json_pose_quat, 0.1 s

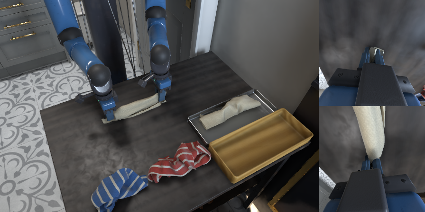R 461 -184 14, -1 0 -100, 100 0 -1, 10. L 459 48 14, -1 0 -100, 100 0 -1, 17. Base. Camera 1104 -284 790, -58 30 -76, 46 89 -1
{"right": {"position": [0.461, -0.184, 0.014], "rotation": [0.004, -0.708, -0.707, 0.004], "gripper": 0.010}, "left": {"position": [0.459, 0.048, 0.014], "rotation": [0.006, -0.707, -0.708, 0.004], "gripper": 0.017}, "base": [0.000, 0.000, 0.000]}

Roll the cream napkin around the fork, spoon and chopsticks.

{"right": {"position": [0.461, -0.184, 0.011], "rotation": [0.005, -0.707, -0.707, 0.006], "gripper": 0.009}, "left": {"position": [0.458, 0.047, 0.009], "rotation": [0.010, -0.708, -0.706, 0.006], "gripper": 0.014}}
